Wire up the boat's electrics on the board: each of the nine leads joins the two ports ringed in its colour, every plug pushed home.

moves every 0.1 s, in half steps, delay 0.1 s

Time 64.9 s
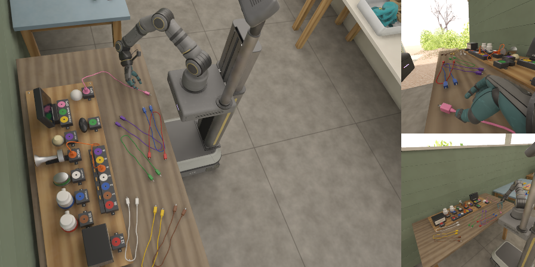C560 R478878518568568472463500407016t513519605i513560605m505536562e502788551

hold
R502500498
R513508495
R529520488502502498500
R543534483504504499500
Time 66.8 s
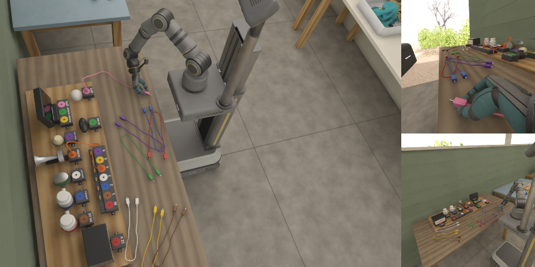C560 R488887514568568473461502408006t513526605i513552606m505536562e502788551

Rt500507498i501492497m500500499
Rt501514496i502487495m500500497
Rt502518494i503484494
R500492500m500500497
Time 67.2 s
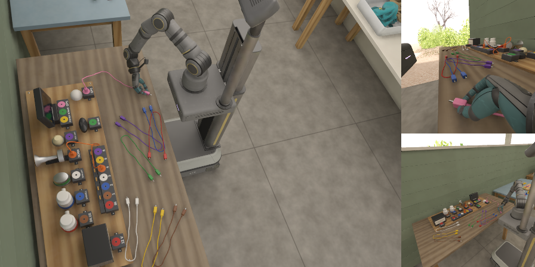C560 R488887514568568473461502408004t513526604i513549605m505536561e502788551

R500478500t502517494i503483494m500500497
R500450498503500507500i502483493
R500418498506498520500m500500497
R502396498510496529500
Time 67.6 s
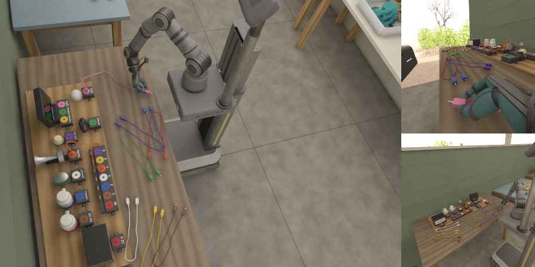C560 R488883514567569473461502408003t512528604i517549606m505536558e504785550

R502392498511494533500
R504398499510494531500t504517494m500500498
R505402497508494528500
R502424498507496522500
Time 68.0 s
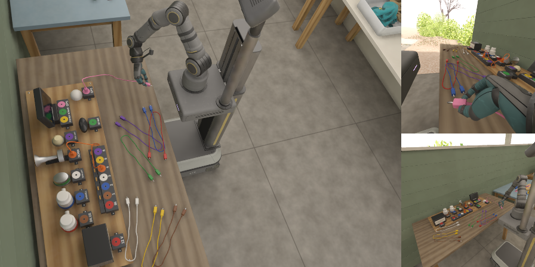C560 R488862514550584481464501407003t512528604i517549606m505536555e523763539

R500458498t505517494m500501498
R500486500501500504500
hold
hold
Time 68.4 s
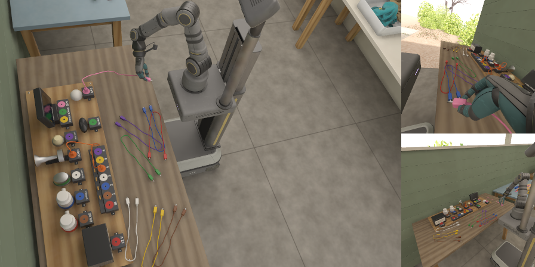C560 R488855514544589484465500406003t513527604i517549606m505537553e529760535

hold
hold
hold
R498500502
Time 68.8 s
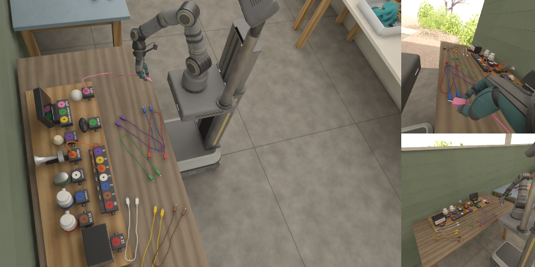C560 R488855514544588484465500406003t514527604i516549606m505537553e529760535

Rt505517494
R498500502
hold
hold
